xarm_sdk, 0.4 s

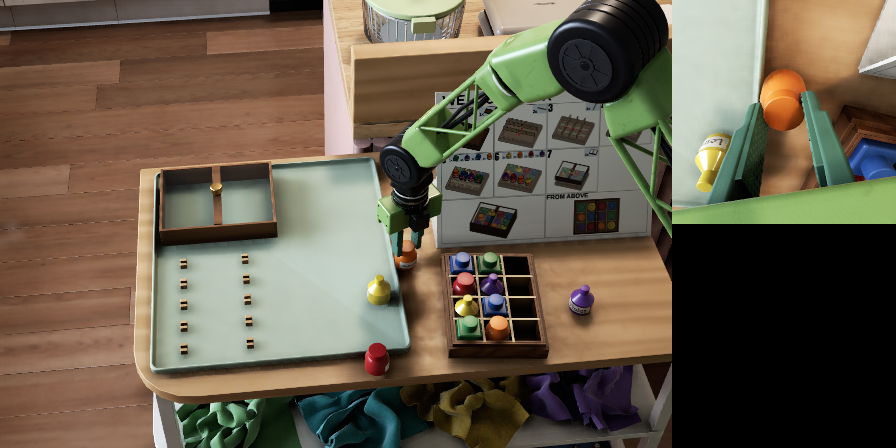R 832 -73 39, 0 0 -100, -47 -88 0, 31. Base. Camera 253 1066 1436, 38 -58 -72, -84 -54 0
arm.set_servo_cartesian([831.8, -72.8, 38.8, 179.8, 0.0, -28.2])
arm.set_gripper_position(251)
base.move(0.0, 0.0, 0.0)

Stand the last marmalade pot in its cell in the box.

arm.set_servo_cartesian([831.9, -72.8, 54.6, 179.9, 0.0, -28.2])
arm.set_gripper_position(0)
